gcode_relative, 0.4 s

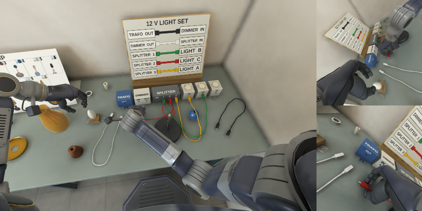R 467 56 16, 0 0 -100, 100 -8 0, 20, tips 15 30 124, 24 65 125, 6 65 125, -10 41 66, -21 39 59. L 468 277 187, 0 0 -100, -57 82 0, 28, tips 15 -25 125, 24 -68 126, 6 -69 125, -10 -40 66, -21 -39 60. Base. Camera 103 -8 688, 54 -8 -84, -14 -99 0

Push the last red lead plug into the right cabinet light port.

T1 G91 G1 X0.2 Y0.0 Z-1.2 A0.0 B0.0 C0.0 S9.4
T1 M100 (thumb) 0.0 1.5 0.2
T1 M100 (index) 0.0 -6.2 0.1
T1 M100 (middle) 0.0 -6.2 0.4
T2 G91 G1 X0.0 Y0.0 Z0.0 A0.0 B0.0 C0.0 S28.5
